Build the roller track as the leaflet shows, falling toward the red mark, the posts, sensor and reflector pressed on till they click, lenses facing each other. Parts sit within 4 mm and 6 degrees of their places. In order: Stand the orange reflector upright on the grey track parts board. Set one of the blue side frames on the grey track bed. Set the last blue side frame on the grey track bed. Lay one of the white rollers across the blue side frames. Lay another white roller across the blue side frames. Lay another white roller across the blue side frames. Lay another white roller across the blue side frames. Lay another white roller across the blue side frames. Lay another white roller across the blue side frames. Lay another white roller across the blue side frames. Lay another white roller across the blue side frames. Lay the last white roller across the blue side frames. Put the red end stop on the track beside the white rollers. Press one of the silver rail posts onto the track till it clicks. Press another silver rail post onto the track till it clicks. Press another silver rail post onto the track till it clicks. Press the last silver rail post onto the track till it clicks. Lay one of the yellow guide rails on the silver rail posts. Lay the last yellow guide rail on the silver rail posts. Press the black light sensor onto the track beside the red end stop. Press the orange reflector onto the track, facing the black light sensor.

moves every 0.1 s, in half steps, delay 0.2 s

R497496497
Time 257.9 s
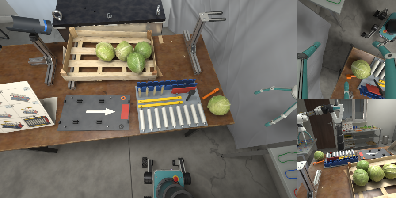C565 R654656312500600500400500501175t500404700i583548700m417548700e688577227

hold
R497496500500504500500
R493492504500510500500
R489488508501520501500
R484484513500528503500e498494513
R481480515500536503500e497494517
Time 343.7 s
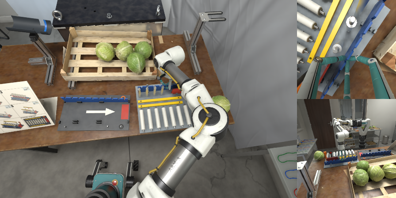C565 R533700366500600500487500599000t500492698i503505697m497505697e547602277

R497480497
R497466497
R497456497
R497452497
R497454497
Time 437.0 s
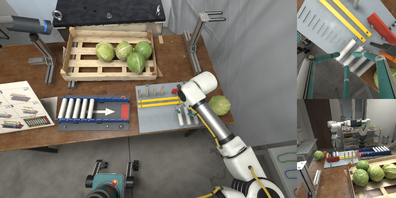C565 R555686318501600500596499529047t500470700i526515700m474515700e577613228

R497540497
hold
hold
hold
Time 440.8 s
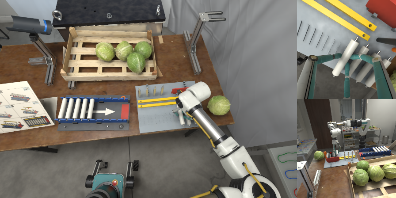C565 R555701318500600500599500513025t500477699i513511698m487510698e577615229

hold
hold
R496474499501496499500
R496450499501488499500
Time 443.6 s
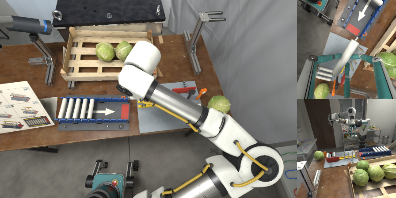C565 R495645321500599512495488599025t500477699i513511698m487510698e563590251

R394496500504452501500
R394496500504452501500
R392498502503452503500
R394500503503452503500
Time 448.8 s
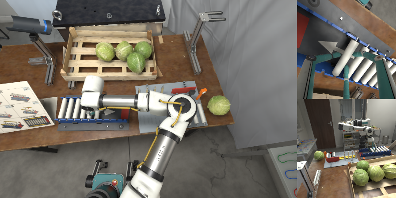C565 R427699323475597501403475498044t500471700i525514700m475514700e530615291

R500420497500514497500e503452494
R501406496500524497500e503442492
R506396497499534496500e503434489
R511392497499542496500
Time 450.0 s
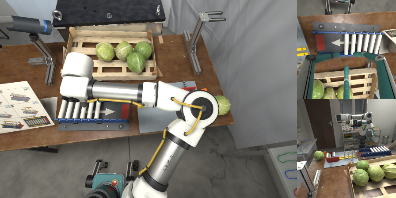C565 R437656323483598512415479548046t500470700i526515700m474515700e535589283

R598462494496548496500e557494447
R602476493496546496500e559502446
R606486494497546497500e559506443
R606492494497546497500
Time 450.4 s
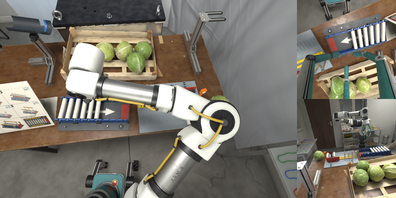C565 R452647323488598514432482570046t500470700i526515700m474515700e544585274

R606496494497548497500
R606498494494548497500
R605498496494546497500
R605498496496546499500e547522443
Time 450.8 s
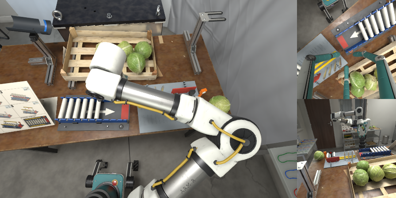C565 R474645322494599515456484588046t500470700i526515700m474515700e556587262

R606498494497546497500e543522444
R608496496497548497500e542522443
R608496496496548499500e536524448
R606496497496548499500e535526449
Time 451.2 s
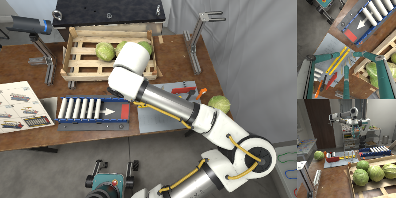C565 R490645321497599514479486597046t500470700i526515700m474515700e562590254

R606498494496546499500e532528452
R608498496496546499500e527528456
R608498496496546499500e526526455
R608498496497548500500
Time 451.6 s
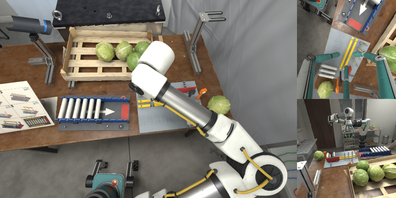C565 R509645321501599511506489599046t500470700i526515700m474515700e567594246

R608498496497548500500
R606502494497548500500
R606508497497546500500
R603522497497546500500
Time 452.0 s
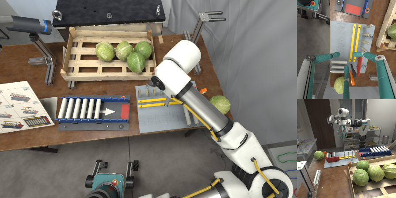C565 R528645320503600508534491594046t500470700i526515700m474515700e571598239

R599534495497546500500
R591550495496546501500
R582566495496548501500
R569578497499548501500e509526475
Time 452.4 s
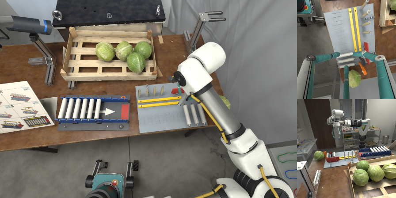C565 R547649320504600505558493581046t500470700i526515700m474515700e574603233

R558588496499548501500
R547592496499546501500
R538600496499546501500
R528604498500546503500
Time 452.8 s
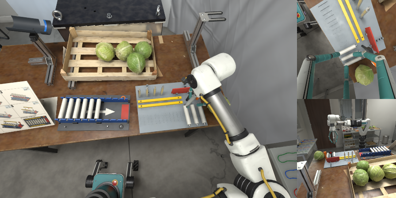C565 R560662320503600502579496562046t500470700i526515700m474515700e576608229

R521606496500546503500
R516602496501546501500
R510600496501544501500
R506590497501538501500
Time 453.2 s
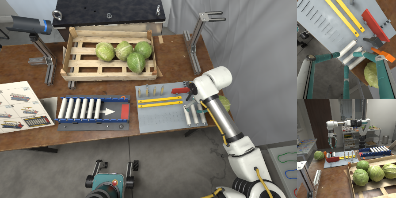C565 R566680319502600500592498538046t500470700i526515700m474515700e577612228

R501574499501526501500
R500550497501516501500
R499526499
hold
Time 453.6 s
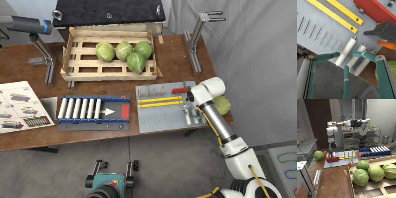C565 R567697319500600500599500515046t500470700i526515700m474515700e577616228

hold
R497498497
hold
hold
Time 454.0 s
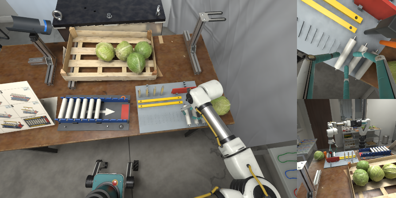C565 R567700319500600500599500513046t500470700i526515700m474515700e577616227

hold
R497514500e500492506
R497532500e497498511
R497540500
R497538500
R497524497
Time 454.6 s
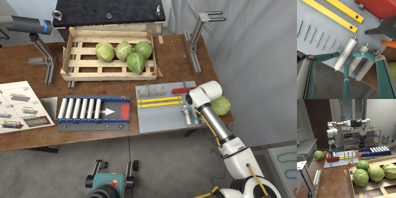C565 R567702319500600500599500513046t500470700i526515700m474515700e577615228

hold
hold
R499498499t500503500i497499500m503498500
Rt500509500i492496500m508496500
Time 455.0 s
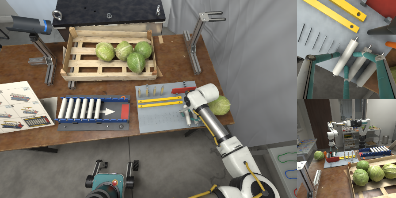C565 R567707319500600500599500513046t500470700i526515700m474515700e577616229

Rt500502499i497499499m503499499
Rt500506498i492495497m508495497
Rt500509498i490494497m510494497
hold
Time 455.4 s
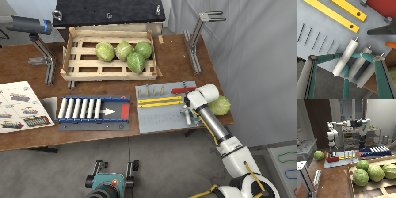C565 R567708319500600500599500513035t500476700i520512700m480512700e577616229

hold
R497496497t500507498
hold
hold
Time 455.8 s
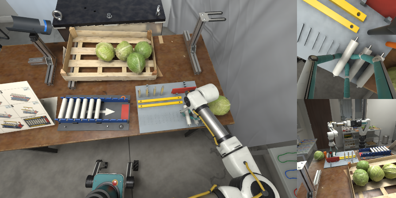C565 R567708319500600500599500513026t500478699i514511698m486511698e577616229

hold
hold
hold
R497494497
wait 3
R499486499
R499474499
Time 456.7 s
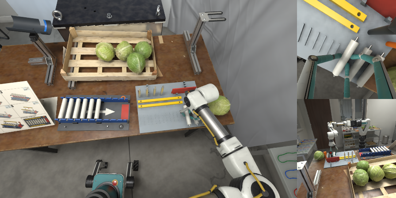C565 R567707319500600500599500513026t500478699i514511698m486511698e577616229

R497464500
R496460499
R497460497
R497464497
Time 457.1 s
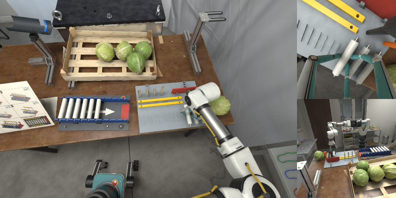C565 R567703319500600500599500513026t500478699i514511698m486511698e577616228

R497476497
R499486499
hold
hold
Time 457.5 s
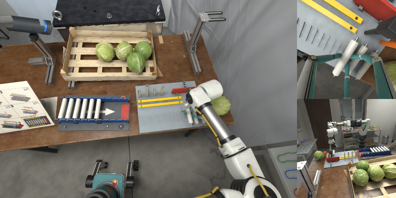C565 R567699319500600500599500513026t500478699i514511698m486511698e577615227

hold
R496474499500494500500
R496452499500488500500
R493426499501476499500
R492412497500466497500
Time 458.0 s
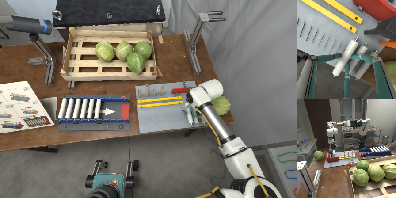C565 R567697319500600500599500514026t500478699i514511698m486511698e577615227

R487400498500458497500
R483396497500454497500e499478507
R476394498501454496500e498476510
R470394498501454496500e494474511
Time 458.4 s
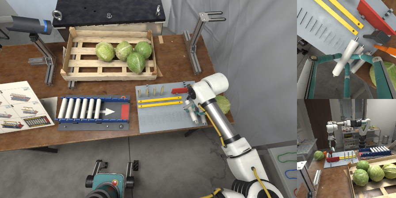C565 R566685319501600501595499531026t500478699i514511698m486511698e577613227

R465396498501452496500e493474513
R458400500501452496500
R445406498500452497500
R435412499500452497500
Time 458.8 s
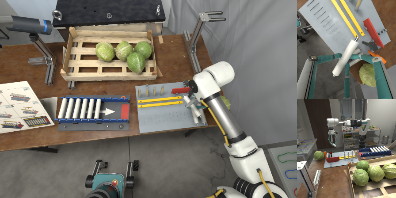C565 R562667320503600502583496556026t500478699i514511698m486511698e576609228

R424424499501452499500
R414436500503452497500
R405450497503454497500
R398462499503454497500e487474527
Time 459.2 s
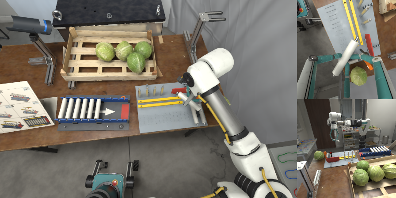C565 R552652320504600504564494577026t500478699i514511698m486511698e575604232

R394476500503454500500e486474528
R394488500503452500500e484474530
R394494500503452500500
R393496499503452500500
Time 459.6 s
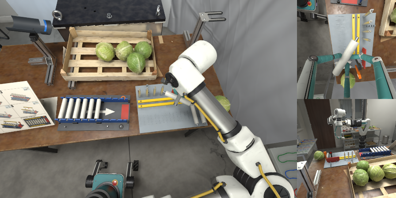C565 R533646321504600508537491593026t500478699i514511698m486511698e572598238

R393496499503452500500
R391498500504452501500
R393498499504452501500
R394498500504452501500e476480538
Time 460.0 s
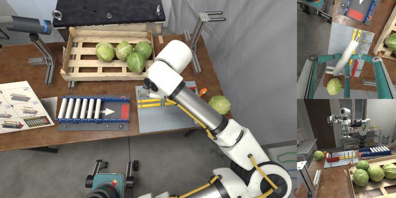C565 R517645321502599510513490599026t500478699i514511698m486511698e569596243

R394498500504452501500e473480541
R392496502504454501500e470480543
R391496500504452501500e468482545
R394496500504452501500e466482545
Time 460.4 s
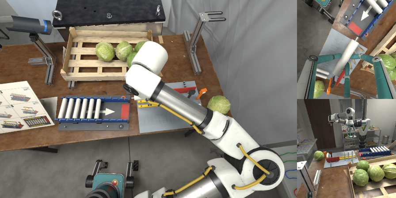C565 R499645322499599512484488598026t500478699i514511698m486511698e564592250

R394496500503452503500
R394498500503452503500
R394502500503452503500
R394506500504452504500
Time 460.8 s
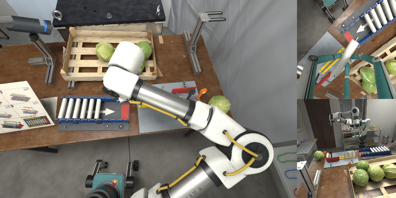C565 R481645322495599514458485589026t500478699i514511698m486511698e558588259

R397516500504454504500e456498549
R400528500503454503500
R407542502503452503500
R414556500503452503500
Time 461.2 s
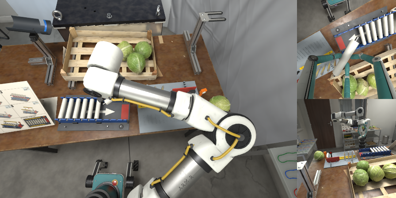C565 R463647323489599513435483574026t500478699i514511698m486511698e549586269

R425568501503452506500
R435578499503452506500
R448588501503452506500e483550531
R458594500501452504500
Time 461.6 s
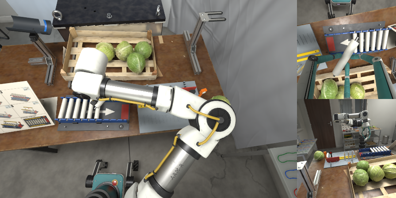C565 R448656323485598511417481553026t500478699i514511698m486511698e542590277

R467598501501452504500
R475600500501454504500
R483598500501456504500
R489592500501458504500e503554509
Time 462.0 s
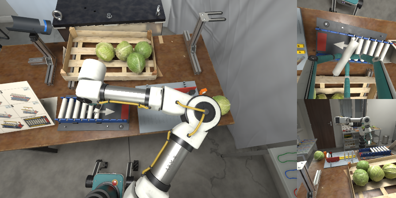C565 R440672323480598506406479527026t500478699i514511698m486511698e538598283

R493578499503468503500e504546504
R496560499503478503500e504536501
R497538497
hold
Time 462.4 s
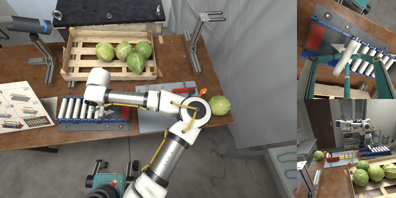C565 R437688323476597501403476503026t500478699i514511698m486511698e538608286

hold
hold
hold
hold
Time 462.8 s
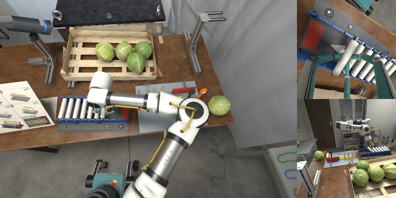C565 R437693323476597501403476498026t500478699i514511698m486511698e538611286

hold
R499498499
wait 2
R499502499
R497506500499498499500
R497514500
R496522499
R497526497
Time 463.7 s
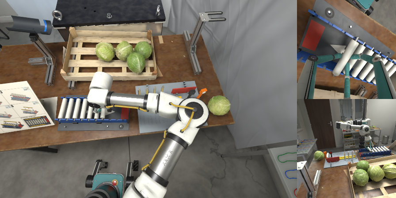C565 R437694324476597500403476498026t500478699i514511698m486511698e538611286

R497526497
R499516499
hold
R499500499
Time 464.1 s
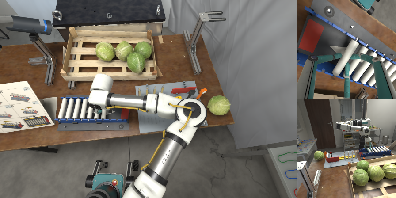C565 R437699323476597500403476498026t500478699i514511698m486511698e537614287

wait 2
Rt500503499i498498499m502498499
Rt500499500i500499500m500499500
Ri501500500m499500500
Rt500499500i502501500m498501500
Rt500498500i503501500m498501500
Rt500497500i503501500m497501500
Rt500496500i506502500m494502500
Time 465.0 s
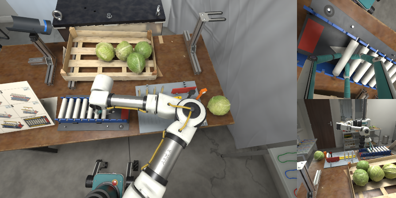C565 R437699323476597500403476498029t500476699i515512698m485512698e537614287

Rt500498500i506502501m493502501
Ri505501501
Ri503500501
R497486497m498500501
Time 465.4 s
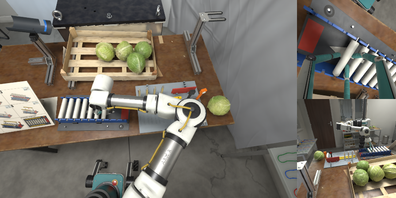C565 R437699323476597500403476498039t500472699i521514698m479514698e537614287

R497466497m499500500
R499442499500506500500t500498500i502501500m498501500
R499420499501514499500e506456492
R503406497500526497500e504448490
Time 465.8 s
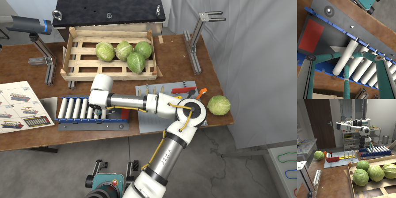C565 R437697323476597500403476498043t500472699i524514699m476514700e537614287

R504394496500536497500e506438486
R511390494499542496500
R518388496499544496500
R527390496499546496500
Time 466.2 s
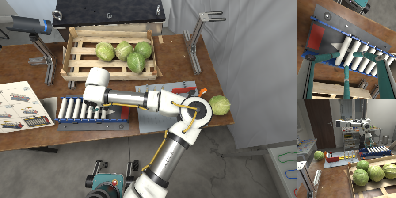C565 R437683324477597503403477510046t500470699i525515699m474515699e538605285

R535396496499546496500
R548402495499548496500e526446461
R559408495497548497500
R572418494497546497500
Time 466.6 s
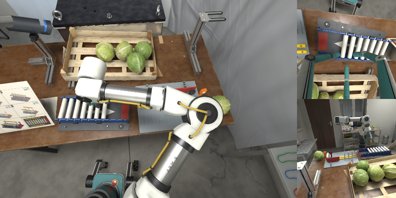C565 R442664324481598508409479536046t500470699i525515699m474515699e540595281

R584434494497546497500
R593450495497546497500
R599464495496548496500
R602476496496548496500e550500443
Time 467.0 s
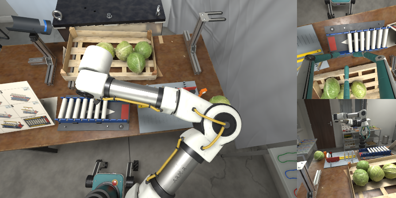C565 R456649323485598512424481563047t500470699i525515699m474515699e549588270

R605486496496546496500e550504440
R606494494497546497500
R606496494497546497500
R608498496497548497500
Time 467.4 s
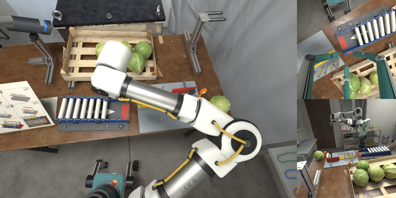C565 R472646323490599513442483579047t500470699i525515699m474515699e555588263

R606496497496548496500
R608496496496546496500
R608498496497546497500e535522447
R608498496497546497500
